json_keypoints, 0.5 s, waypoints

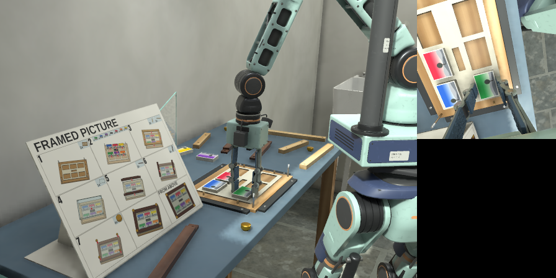R 23 418 35, -1 0 -100, -60 -80 0, 45. Base. Camera -1103 680 516, 95 -13 -29, -13 -99 2
{"arm": {"points": [23.3, 417.8, 154.8, 42.1, 443.8, 34.7, 2.9, 391.6, 35.0]}, "base": [0.0, 0.0, 0.000]}

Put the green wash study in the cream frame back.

{"arm": {"points": [23.3, 417.8, 154.8, 46.6, 449.8, 34.7, -1.6, 385.5, 35.0]}, "base": [-0.2, 0.2, 0.000]}
